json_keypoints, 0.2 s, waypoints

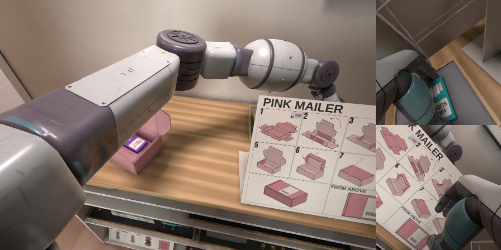R 607 -180 206, 22 -9 -97, 81 57 13, 51, tips 21 22 153, 30 94 154, 6 94 155. L 906 -53 28, 0 0 -100, -39 92 0, 95, tips 21 -2 153, 30 -117 155, 6 -118 154. Base. Head 38 42. Camera 210 51 510, 59 46 -67, 61 -79 0
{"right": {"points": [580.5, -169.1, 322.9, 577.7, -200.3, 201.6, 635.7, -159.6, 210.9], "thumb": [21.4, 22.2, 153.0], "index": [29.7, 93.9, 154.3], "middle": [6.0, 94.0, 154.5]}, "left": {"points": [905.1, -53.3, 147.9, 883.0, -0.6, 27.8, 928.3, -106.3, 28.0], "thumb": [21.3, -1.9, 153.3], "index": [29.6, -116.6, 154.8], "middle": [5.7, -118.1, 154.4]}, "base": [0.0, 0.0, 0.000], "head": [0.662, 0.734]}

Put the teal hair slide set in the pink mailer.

{"right": {"points": [581.1, -169.0, 322.8, 578.0, -200.3, 201.5, 636.3, -159.4, 210.8], "thumb": [21.5, 21.8, 153.1], "index": [29.6, 94.1, 154.4], "middle": [6.0, 94.1, 154.8]}, "left": {"points": [905.8, -53.5, 179.5, 885.9, -6.8, 59.8, 925.5, -98.9, 59.2], "thumb": [21.6, -13.2, 154.0], "index": [29.5, -110.1, 155.4], "middle": [5.7, -113.3, 154.6]}, "base": [-0.1, 0.1, 0.000]}
